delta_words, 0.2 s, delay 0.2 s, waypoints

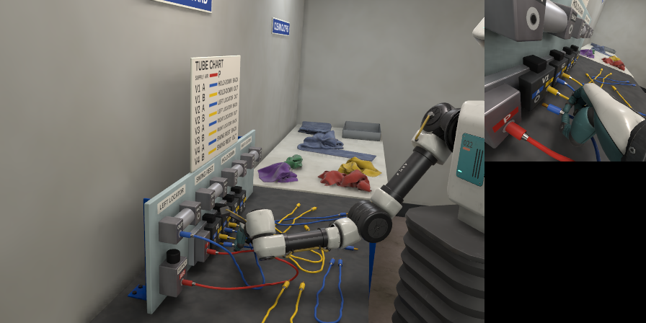R 0 618 1231, -35 90 24, 15 -20 97, 0, tips 16 38 107, 19 52 108, 6 45 63, -10 43 56, -22 42 51. Base. Camera 1510, 1 26 96, 100 -3 0

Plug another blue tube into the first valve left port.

R up 2 near 2 cw 6 tipright 1t505525482i506476480m500499501r500500500l501499501 B500499500
